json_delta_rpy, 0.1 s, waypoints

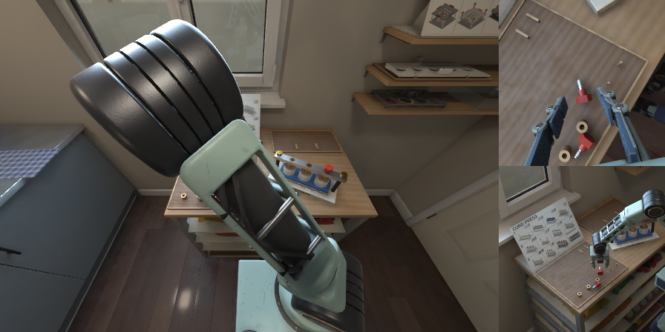R 411 243 971, 25 -25 -94, -69 -72 1, 56. Base. Camera -2 135 1561, 65 0 -76, 1 -100 0

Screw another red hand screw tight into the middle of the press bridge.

{"arm": {"position": {"x": -12.5, "y": 13.4, "z": -2.1}, "rotation": {"roll": -5.8, "pitch": -5.9, "yaw": 0.0}}, "base": {"forward": 0.6, "left": 0.0, "turn_left": 0.0}}
